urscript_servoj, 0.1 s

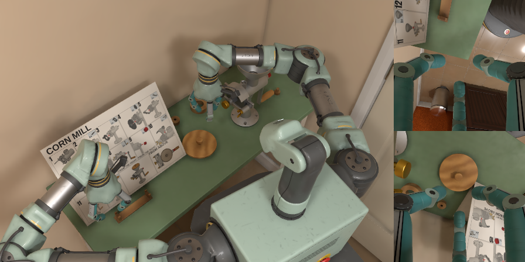R joints 91 26 -85 92 -128 118 108, 526 -111 208, 0 0 -100, -15 99 0, 40, tips 0 -29 146, 24 14 146, -24 14 146. L joints 84 66 -74 132 -127 124 -99, 358 302 209, -1 0 -100, -52 -85 1, 45, tips 0 30 146, 26 -15 147, -26 -15 147. Torso joints 384. Base. Camera -222 356 1227, 53 -31 -79, -49 -87 0
servoj([1.5916, 0.4611, -1.4760, 1.6063, -2.2401, 2.0566, 1.8787]) # right
rq_move(183) # right
set_thumb([0.000, -0.029, 0.146]) # right
set_index([0.024, 0.014, 0.146]) # right
set_middle([-0.024, 0.014, 0.146]) # right
servoj([1.4682, 1.1509, -1.2870, 2.2983, -2.2248, 2.1645, -1.7245]) # left
rq_move(175) # left
set_thumb([0.000, 0.030, 0.146]) # left
set_index([0.026, -0.015, 0.147]) # left
set_middle([-0.026, -0.015, 0.147]) # left
set_torso([0.384])
set_base([0.000, 0.000, 0.0000])

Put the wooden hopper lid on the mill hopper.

servoj([1.5382, 0.4304, -1.4932, 1.5705, -2.2706, 2.0020, 1.8725]) # right
rq_move(181) # right
set_index([0.025, 0.015, 0.146]) # right
set_middle([-0.025, 0.014, 0.146]) # right
set_index([0.027, -0.016, 0.147]) # left
set_middle([-0.026, -0.016, 0.147]) # left
set_base([0.000, 0.000, 0.0002])
